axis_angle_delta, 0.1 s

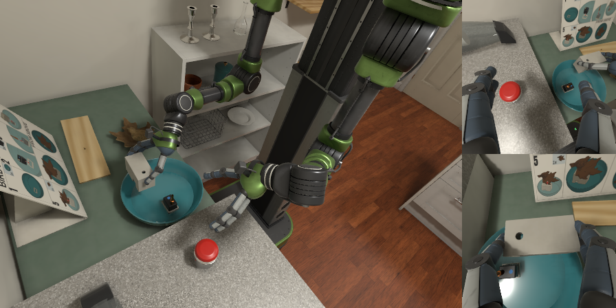R 582 -90 930, 72 -2 -69, -2 -100 1, 103, tips 0 -58 148, 12 61 149, -12 62 149. L 521 198 1079, 69 -33 -64, -43 -90 0, 126, tips 0 75 145, 12 -74 147, -12 -74 147. Base. Camera 802 470 1650, -52 -47 -72, -79 58 19

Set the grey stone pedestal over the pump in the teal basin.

right position: -1.9 3.1 0.4; rotation: -0.01 0.04 1.00 1.5; gripper: 8.8; thumb: 0.0 3.2 0.0; index: 0.0 -2.7 0.2; middle: 0.0 -2.7 0.2
left position: 0.0 0.0 0.0; rotation: 0.72 0.69 -0.09 0.1
base: 0.0 0.0 0.0
